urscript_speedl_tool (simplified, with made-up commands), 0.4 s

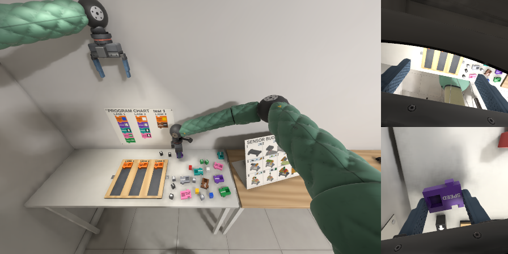R -82 717 582, 0 100 0, 19 0 -98, 57. L -345 184 605, 0 100 0, 100 0 0, 110. Camera 759, 0 63 77, 100 0 0

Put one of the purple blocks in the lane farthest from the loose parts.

right: speedl(in_tool([-0.143, 0.023, -0.063, -0.03, -0.01, 0.72]), a=5)
right: rq_move(146)
left: speedl(in_tool([-0.001, -0.001, 0.000, 0.00, 0.00, 0.00]), a=5)
left: rq_move(0)
